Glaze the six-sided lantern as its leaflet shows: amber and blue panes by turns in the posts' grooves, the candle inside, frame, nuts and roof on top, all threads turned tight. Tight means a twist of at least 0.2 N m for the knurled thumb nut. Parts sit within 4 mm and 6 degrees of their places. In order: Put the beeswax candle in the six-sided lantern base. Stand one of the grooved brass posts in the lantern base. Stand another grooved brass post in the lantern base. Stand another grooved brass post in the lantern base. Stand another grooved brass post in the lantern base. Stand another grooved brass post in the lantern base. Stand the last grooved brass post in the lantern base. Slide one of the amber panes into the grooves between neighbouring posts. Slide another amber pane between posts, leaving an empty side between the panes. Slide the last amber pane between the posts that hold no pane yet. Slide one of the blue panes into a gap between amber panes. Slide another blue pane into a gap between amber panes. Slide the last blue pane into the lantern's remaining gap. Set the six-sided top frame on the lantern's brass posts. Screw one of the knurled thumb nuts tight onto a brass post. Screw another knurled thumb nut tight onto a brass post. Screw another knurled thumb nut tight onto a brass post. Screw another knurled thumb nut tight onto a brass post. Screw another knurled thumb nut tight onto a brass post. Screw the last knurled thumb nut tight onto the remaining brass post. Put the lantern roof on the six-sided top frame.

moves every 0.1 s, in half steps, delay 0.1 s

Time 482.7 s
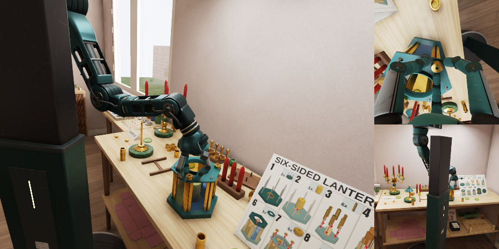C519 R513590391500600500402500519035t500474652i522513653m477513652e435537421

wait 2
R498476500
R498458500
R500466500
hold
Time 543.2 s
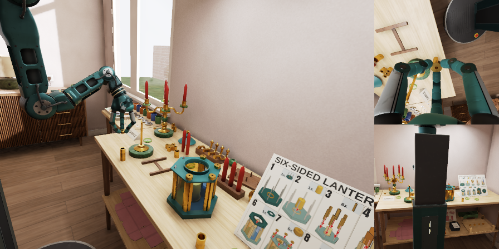C519 R442581452499600501402499519019t500482651i515509652m485508651e380547414

R611500414499506497500i486487491m512491493
R611500414499504497500i486487491m512491493
R610498413499504497500i486487491m512491493
R611498414498506499500t500512494i486487491m512491493
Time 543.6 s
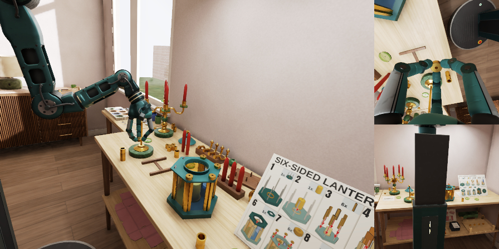C519 R465581434499600501403499523019t500482651i515509652m485508651e390546416

R611498414i486487491m512491493
R611500414i486487491m512491493
R610502413i486487491m512491493
R602506418i486487491m512491493
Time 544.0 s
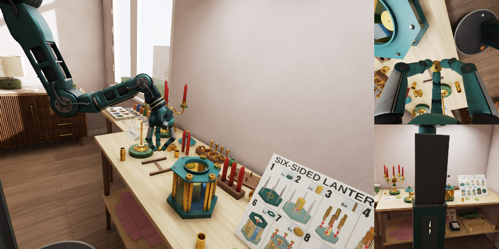C519 R488581416499600500403499524019t500482651i515509652m485508651e408541414

R581516437i486487491m512491493
R554522458i486487491m512491493
R526516482i486487491m512491493
R507504495i486487491m512491493
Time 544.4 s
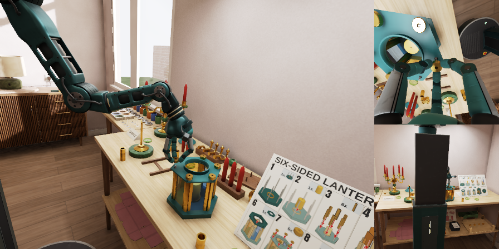C519 R501585406499600500403499524019t500482651i515509652m485508651e418536411

Rt500511495i489488493m509493495
Rt500509496i491490494m506494497
R500502500501500498500i491490494m507494497
R498510499i491490494m507494496
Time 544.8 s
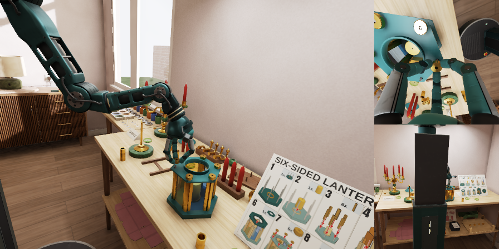C519 R500584406500600500403500524019t500482651i515509652m485509652e418536411

R496516500i491490494m507494496
R497516501i491490494m508494496
R499514502i491490494m507494496
R500514500i491490494m507494496
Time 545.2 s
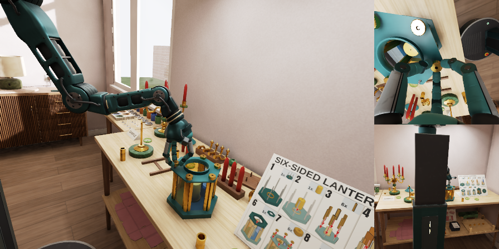C519 R500588406500600500403500524019t500482651i516509652m485509652e417537411

R500512500500510500500i491490494m507494496
R500508500500548500500i491490494m507494496
R500502500500588500500t500510496i490489494m508493496
R500502500500608500500t500511495i489488493m510492494
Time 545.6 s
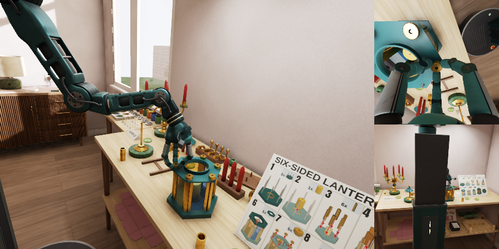C519 R500589406500600501416500554019t500482652i515509652m485509652e419536413

R500502500499614502500t500512494i487487492m512491493
R502502501499614502500t500513494i487487492m513491493
R502502501500614500500i487487491m512491493
R500502500502614501500i487487491m512491493
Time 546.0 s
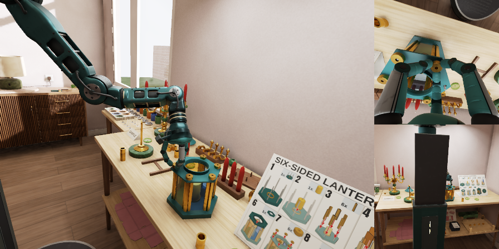C519 R500589406501600501484499599019t500482651i515509652m485509652e431527417

R501502498504614500500i487487491m512491493
R501502498507614499500t500512494i487487491m512491493
R501500498509614496500i487487491m512491493
R498500499509614491500i487487491m512491493
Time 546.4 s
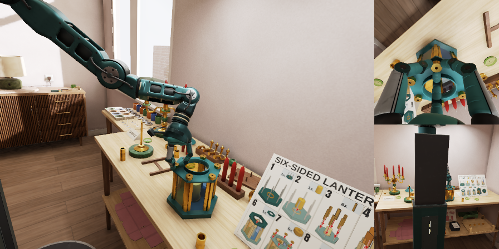C519 R500589406504600504563495578018t500482651i515509652m485509652e446512414

R498500499509614491500i487487491m512491493
R500500500506614492500i486487491m512491493
R500500500504614493500i486487491m512491493
R502500501502614496500i486487491m512491493
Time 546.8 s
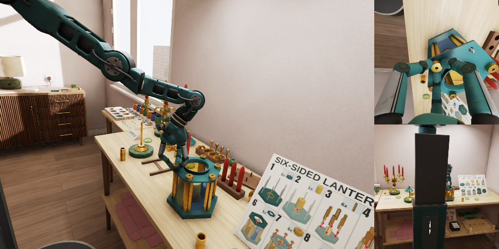C519 R500589406512599500599488505019t500482651i516509652m485509652e448509409

R502500501504614502500i486486491m512491493
R503500499508614506500i486486491m512491493
R504500497511616508500i486486491m513491493
R504502497512616507500i486486491m512491493
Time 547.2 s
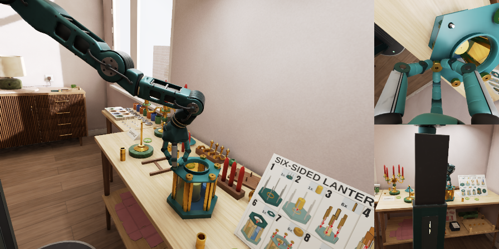C519 R500589406504600496570494429019t500482651i516509652m485509652e448509403

R504502497510614503500i486486491m512491493
R501502498506614501500i486486491m512491493
R501502498505616498500i486487491m512491493
R501502498502616496500i486486491m512491493
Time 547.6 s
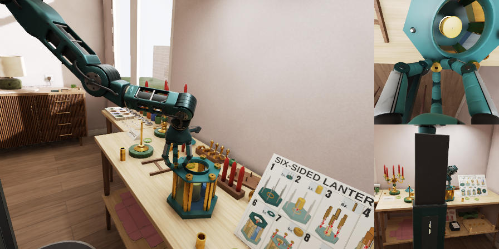C519 R500589406499600499494499400019t500482651i515509652m485508652e435523400

R500502500501616498500t501512495i486486491m512491493
R500502500499614497500i487487491m512491493
R500502500499614497500i487486491m512492493
R500502500499614497500t501513494i487487491m512492493
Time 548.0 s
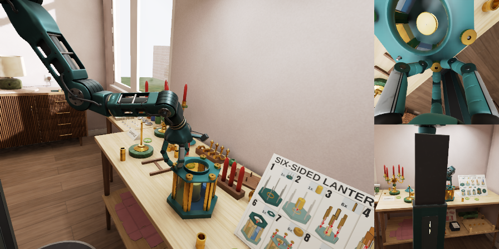C519 R500589406498600500422499438019t500481651i515509652m485508652e422534404

R500502500497606496500i487487491m511492493
R502500501498570495500t501512494i487487491m511492493
Ri487487491m511491493
Rt501513494i487486491m511492493
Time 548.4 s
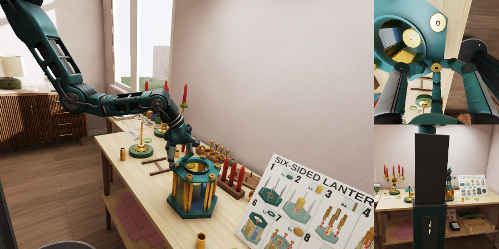C519 R500590406500600501401500485019t500482651i515509652m485508651e417537408

R501500498498500499500t501509496i491489494m506495497
Ri491489494m506495497
Rt500507497i493492496m505496498
Rt500503499i497497499m502498499
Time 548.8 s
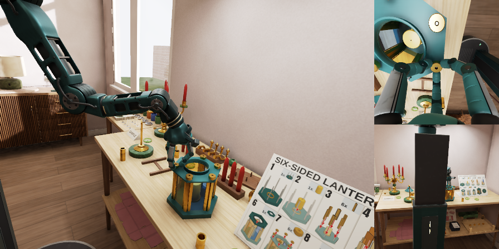C519 R500590406500600500401500485019t500482651i515509652m485509652e417537408

R500500500500492500500t500499500i501500500m500500499
R500498500500456500500t500499500m499500500
R501494498500416500500t500498500i501501500m499501500
R503490499500394500500i501501500m498501500
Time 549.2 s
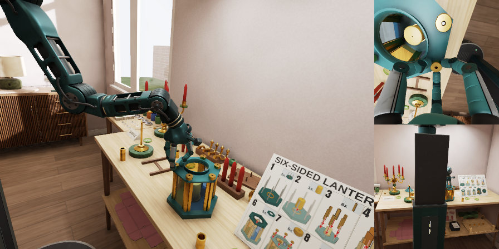C519 R500589406500600500411500455023t500479652i517510652m483510652e419536406

R503490499500388500500t500497500i503501500m497502500
R503494499500386500500
R501496498500386500500i503502500m497502500
R500498500500386500500t500499500
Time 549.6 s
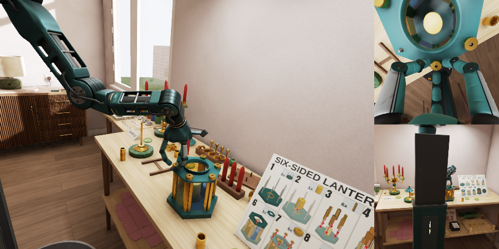C519 R500588406501600499473499404029t500476652i520511652m480511652e430528401

R502498501499386502500t500499500i502501500
R502498501496386500500m499501500
R501496503492386498500
R498496504491386495500m499501501
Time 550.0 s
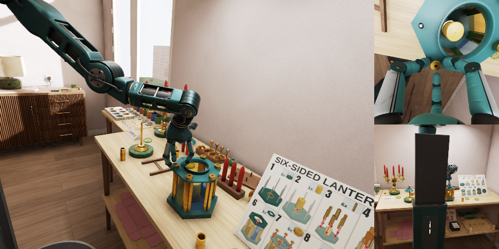C519 R500588406503600497554496416033t500475652i521512652m479512652e445513402

R497496501492386494500
R497498501495386493500
R497498501497386496500
R500498500498386499500
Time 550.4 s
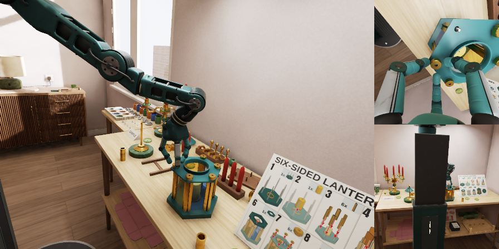C519 R500587406510600499598490485033t500475652i521512652m478513653e449508407

R503500499499388502500
R502502501497386505500
R502500501494386508500
R501502503492386507500
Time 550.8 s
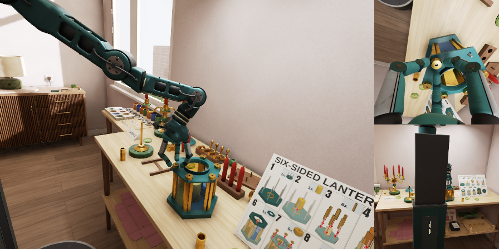C519 R500587406504600504578494563033t500475652i521512652m478513653e448509413

R501502503491386504500
R499502502493386501500
R499500502494386499500
R497500501496386498500
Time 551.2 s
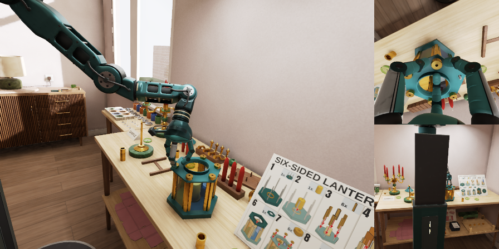C519 R500587406500600501505499600033t500475652i521512652m478513653e436523417

R498502499498386499500
R498506499500386500500
R498508499500386500500
R500508500501388498500
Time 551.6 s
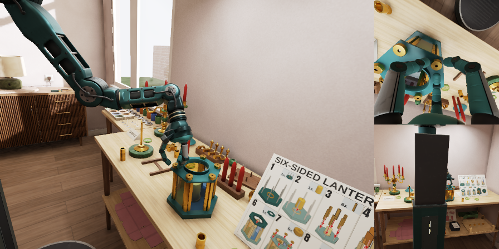C519 R500588406499600500429499570033t500475652i521512652m478513653e422534414

R500508500501392498500
R501506498501428498500
R501502498501472498500
hold
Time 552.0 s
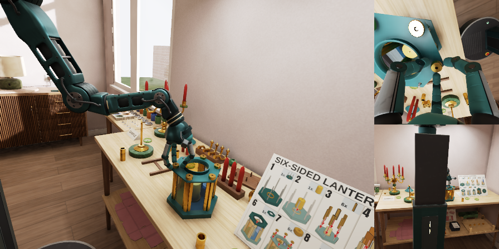C519 R500589406500600500403500524033t500476652i521512652m478513653e417537411

Rt500499501
Rt500500501i498499500m503499500
R499502502t500503501i496498500m505497500
R499502502500502500500t500504500
R500502500500504500500t500505500i496498500m505497500
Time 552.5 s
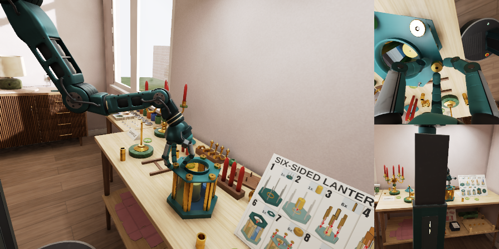C519 R500589406500600500403500525028t500477653i519511652m481511653e417537411

R500500500500508500500t500502499i498499499m503498499
R500500500500542500500t500506497i492495496m509495495
R500500500502582501500t500511495i486492493m515491492
R500500500500606500500i487492493m514492492
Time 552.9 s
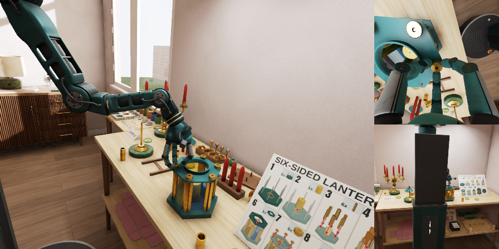C519 R500589406500600501411500545020t500481652i516509651m484509652e419536413

R500498500500612500500t500512495i485491492m516491491
R502498501500614500500t500513494i483490491m518490490
R502498501499614502500t500514493i482490490m519489489
R502498501500614500500
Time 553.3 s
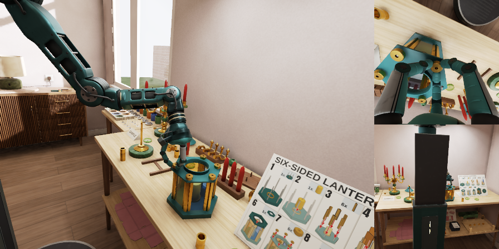C519 R500590406500600501473499596019t500482651i515509651m485509652e431527416

R502498501503612499500
R500498500505612498500
R501496498508614498500
R500496500510614494500
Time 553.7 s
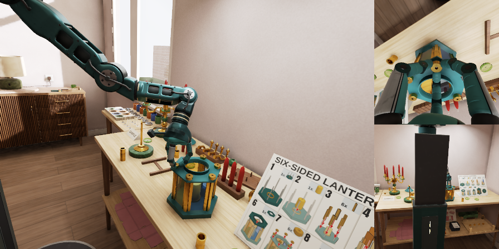C519 R500590406502600502553497585018t500482651i515509651m485509652e446512415

R498496499510616490500
R500494500507614490500
R500494500504614493500
R502496501504614497500
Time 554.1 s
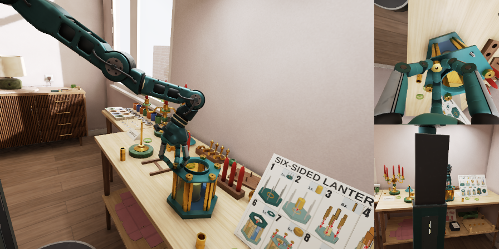C519 R500589406510599501598490517019t500483651i516509652m485509652e449508409

R502496501504616500500
R503496499506616506500
R503496499510614507500
R504498497510614507500
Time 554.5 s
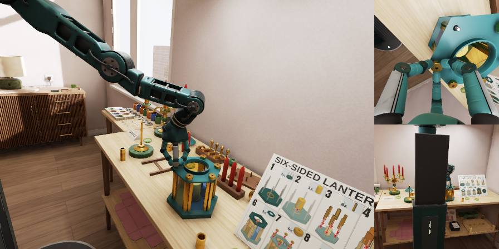C519 R500589406505600495578493438018t500483651i516509652m485509652e448509403

R504498497510614503500
R501498498507616499500
R501498498505616498500t500513494m517490490
R501498498504616497500
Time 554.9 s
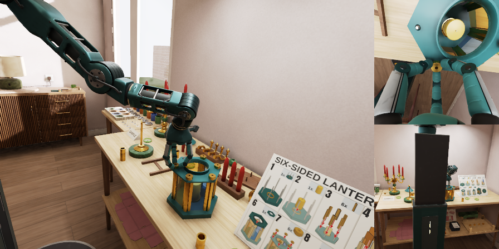C519 R500590406499600499507499400018t500482651i516509652m485509652e436523400

R500498500502616496500
R500498500500616496500
R500498500499616497500
R500498500499614497500t500513494i484490490m516491491
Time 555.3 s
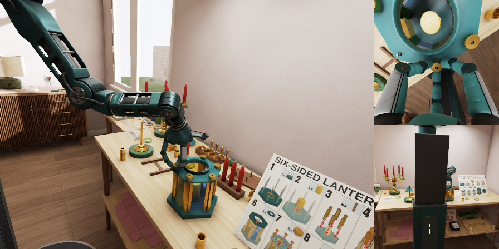C519 R500590406498600500430499429019t500482652i515509652m485509652e422534404

R500498500498610495500
R500496500498574495500
hold
hold
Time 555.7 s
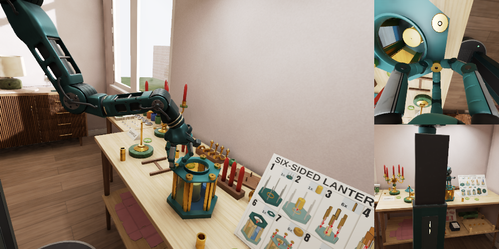C519 R500590406500600501401500484019t500482652i515509652m485509652e417537408

Rt500508496i489493494m511494494
Ri489493494m510494494
Ri489493494
Rt500509496i489493494m511493494
R500494500i488492493m512493494
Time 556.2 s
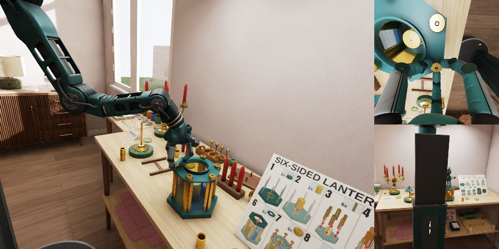C519 R500590406500600500401500484019t500482652i516509652m484509652e417537408

Ri488492493
Rt500510495i487492492m513492493
Rt500512494i485490491m515491491
Rt500513494i483489490m517490490
Rt500507497i490494495m510494495
Rt500501500i499499500m501500500
R500494500500478500500t500499500i501500500m499501500
R498490499500436500500t500498500i501501500m499501500
R498490499499402502500t500497499i501501499m499501499
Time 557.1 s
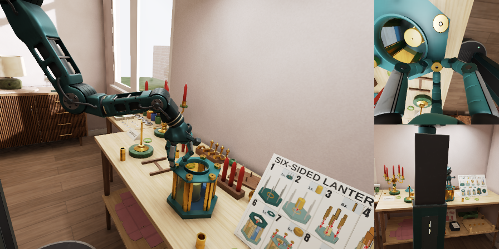C519 R500588406500600500407500464022t500481652i517510652m483510652e418536407

R499492497500388500500t500497500i502501500m498501500
R501496498502386501500t500497500i503502500m496502500
R500498500502386501500
R500500500499384502500i502501500
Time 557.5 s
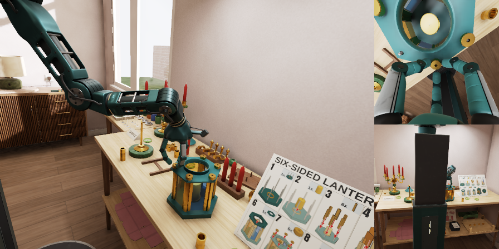C519 R500587406501600500463500407029t500477652i520511652m480512652e428529402

R500500500499386502500t500499500
R499498502497386501500
R499498502494386499500
R499498502493386496500t500499500
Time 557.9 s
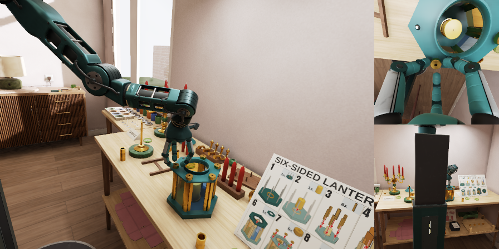C519 R500587406502600498545497411031t500476652i520512652m479512652e443515401

R499496502492386494500t500499500
R498498504493386492500t500500501
R497498501496388495500
R498498499498386499500
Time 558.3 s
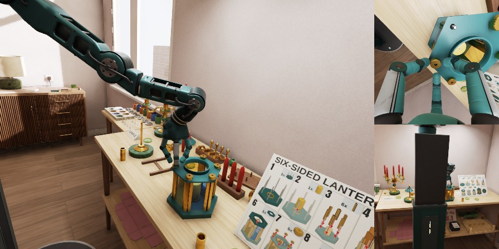C519 R500587406509600498596490474031t500476652i520512652m479512652e448508406

R500498500500386500500
R502502501498386504500
R502502501494386506500
R503500504493386505500
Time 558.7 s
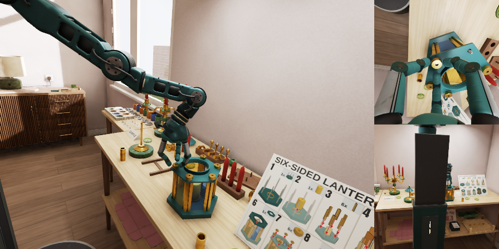C519 R500587406506600505583493555031t500476653i520512652m479512652e448509412

R501502503491388504500
R501504503491386504500
R499502502493386501500
R498502499496386500500
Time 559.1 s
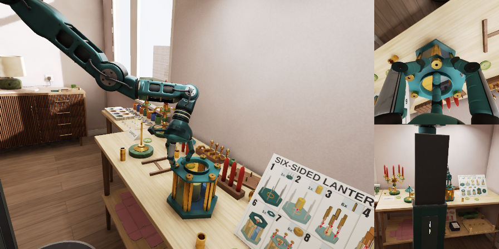C519 R500587406500600502515499599031t500476653i520512652m479512652e438521417

R498500499498386499500
R500502500499386497500
R498508499499386497500
R498510499500386500500
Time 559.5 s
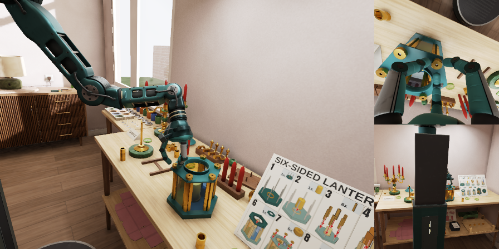C519 R500588406500600500437500577031t500476653i520512652m479512652e423533415

R500510500500386500500
R500506500501408498500
R500504500502452496500
hold
